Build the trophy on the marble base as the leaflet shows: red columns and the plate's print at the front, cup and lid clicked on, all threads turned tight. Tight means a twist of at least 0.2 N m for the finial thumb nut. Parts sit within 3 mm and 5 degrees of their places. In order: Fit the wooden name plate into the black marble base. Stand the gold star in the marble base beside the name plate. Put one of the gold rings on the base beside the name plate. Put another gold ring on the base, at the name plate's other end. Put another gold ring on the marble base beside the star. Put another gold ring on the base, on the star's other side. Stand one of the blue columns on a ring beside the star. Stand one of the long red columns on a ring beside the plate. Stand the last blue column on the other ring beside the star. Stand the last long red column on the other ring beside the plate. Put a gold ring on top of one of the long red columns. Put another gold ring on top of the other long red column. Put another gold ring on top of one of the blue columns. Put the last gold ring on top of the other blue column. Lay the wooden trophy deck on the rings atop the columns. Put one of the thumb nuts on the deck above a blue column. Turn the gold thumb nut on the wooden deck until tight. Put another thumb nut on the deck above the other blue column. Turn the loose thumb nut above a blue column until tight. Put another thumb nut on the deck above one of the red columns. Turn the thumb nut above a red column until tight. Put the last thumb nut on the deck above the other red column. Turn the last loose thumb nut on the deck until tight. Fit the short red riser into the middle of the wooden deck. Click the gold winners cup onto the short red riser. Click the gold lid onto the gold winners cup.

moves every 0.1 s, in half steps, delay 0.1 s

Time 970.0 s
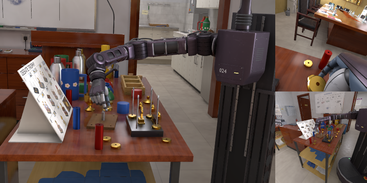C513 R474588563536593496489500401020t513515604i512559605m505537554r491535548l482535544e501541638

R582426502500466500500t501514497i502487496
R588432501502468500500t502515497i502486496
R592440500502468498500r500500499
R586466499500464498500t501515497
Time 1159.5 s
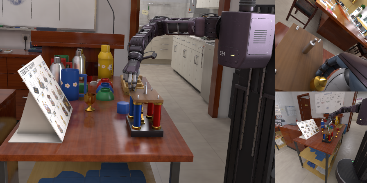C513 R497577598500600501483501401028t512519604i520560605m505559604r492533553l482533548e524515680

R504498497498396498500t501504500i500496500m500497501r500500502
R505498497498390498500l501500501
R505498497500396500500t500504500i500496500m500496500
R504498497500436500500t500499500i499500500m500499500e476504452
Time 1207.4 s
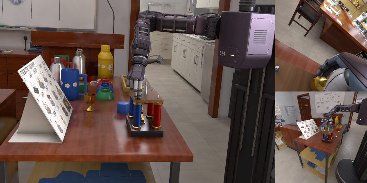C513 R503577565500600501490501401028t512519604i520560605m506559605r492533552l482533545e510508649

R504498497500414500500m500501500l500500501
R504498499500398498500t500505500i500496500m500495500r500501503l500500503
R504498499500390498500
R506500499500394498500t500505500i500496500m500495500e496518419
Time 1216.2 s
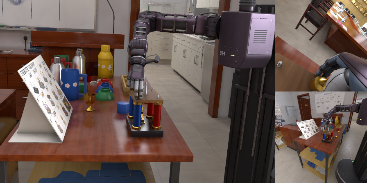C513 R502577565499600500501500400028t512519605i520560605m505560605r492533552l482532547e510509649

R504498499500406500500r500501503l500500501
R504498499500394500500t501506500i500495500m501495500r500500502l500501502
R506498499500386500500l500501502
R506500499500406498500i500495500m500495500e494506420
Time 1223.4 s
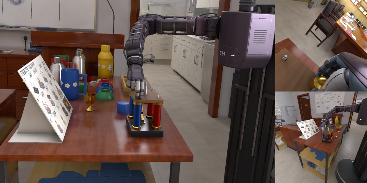C513 R502577565500600501513501401017t512524604i520554605m505553604r492534551l483533547e510512648

R504498497500578500500r500500498l500500498
R504498497500586500500
R502498498498594502500
R502498498498598502500t505515496i499492498m500494498r500501499l500501499
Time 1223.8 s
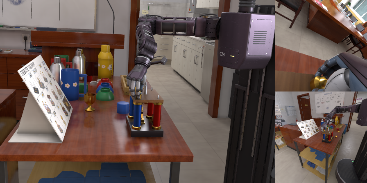C513 R502577565501600501450501414017t511524604i520554605m504554604r492533549l482533544e510513650

R502498498498580502500t502505499i499497499m500498499r500501500l500501500
R502498498500548502500t500499500i500501500m500501500r500500501l500500501e495504466
R502498498502482502500t501497500i500504500m500503500
R502500498502424500500t502496500i500505500m500504500e505472538
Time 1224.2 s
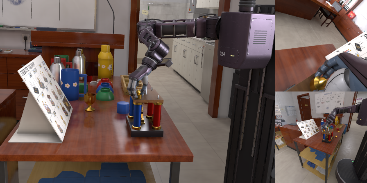C513 R502576565500600500417500444020t509522604i520555605m504555605r492534549l482534545e510518644

R502500502500404500500
R502498502500406500500
R502498500500412500500t501499500m500501500r500500502l500499502
R500498498500420500500i500501500m501501500l500499503
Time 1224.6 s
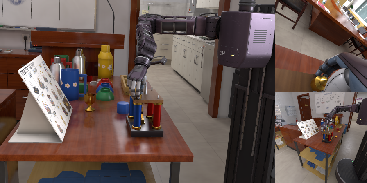C513 R503577565500600501462501408027t511519604i520559605m504558605r492534550l482533545e510512650

R499498496498428500500t501500500m501501500l500500503
R502498498500426500500r500500502l500500502e498542490
R504498499500412500500m500501500
R504498499500396500500t501505500i500496500m500496500r499500503l500500502
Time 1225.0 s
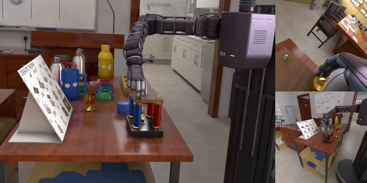C513 R502577565499600501516501401028t512519604i520560605m505559605r492534552l482533548e510512648

R504498497498388500500
R505500497500396498500t500505500i500496500r500500502e496514417
R506498499500436498500t500499500i500496500m500497500
R504498499502484502500t500506499i499499500m500499500
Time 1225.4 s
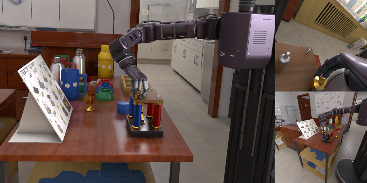C513 R503576565500600499583499444022t513521605i520556605m505556605r492533555l482533550e509520635

R502500502502536502500t501515496i499496499m500496498r500500498l501500498
R502500500500570502500t502522493i499493498m500493497e501484557
R502500500500586500500i499492497r500500497
R504498499500588500500t505520494i498490497m499491497l501500498
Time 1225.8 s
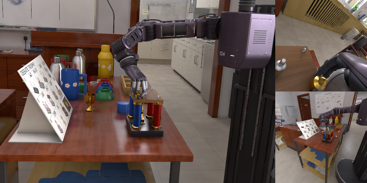C513 R502577565499600500563500422017t510524604i520554605m505554604r492533554l482533548e509519639

R504498497500586502500t507519494r500500498
R504498497500582502500t507515496i499493498m499492498
R504498497498566500500t503506499i500497499m500497499
R504498497496548499500t501499500i500501500m501501500r500500501l500500501e502472510
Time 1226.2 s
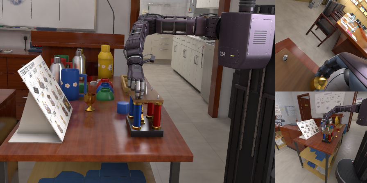C513 R502577565499600501508501400017t507524604i520553605m505554605r492533552l483533547e510512648

R504498499498526498500t502497500i500504500m501504500
R504498499500506500500t502497500i500504500m501504500
Ri500503500
R502500498500494502500i500501500
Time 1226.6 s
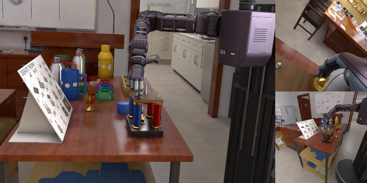C513 R503576565500600500493500400025t508520604i520557605m506558605r492533553l483533548e510508649

hold
hold
R502498500t501500500
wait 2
Rt504505501i500497501m499496501r500500503l500500502
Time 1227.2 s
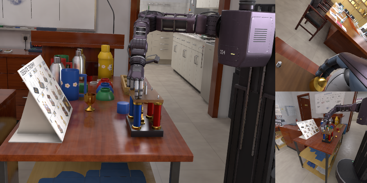C513 R502576565499600500495500400026t509520604i520558605m506558605r492533553l483533548e510508649

hold
Rt503500500i500496500m500495500l500500502
Ri500494500
Ri500496500m500499500
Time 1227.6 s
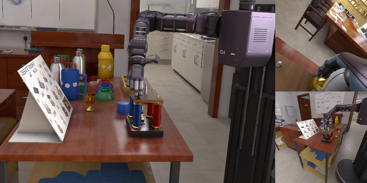C513 R502576565499600500495500400022t512521605i521555606m505555606r492533555l482533550e510508649

Rt501514497i499496499m499495498r500501499l500500499
Rt502524493i498493497m499491496r500500498l500500498
Rt502522494r500500497
R502500500502512500500t502522493i498491497m500490496l501500498
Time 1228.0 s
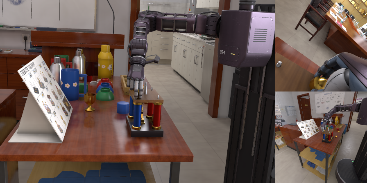C513 R502576565499600500495500400018t512523604i520553605m505554605r492534554l482533549e510508649

R504500497502538500500r500500498l501500498
R504500497500560500500i498490496m500489495r500500498
R502500498498568500500t504523492i498489496m500488495r500500498l500500498
R500498498498570500500t508526490i498489496m500486494r500500498l500500498
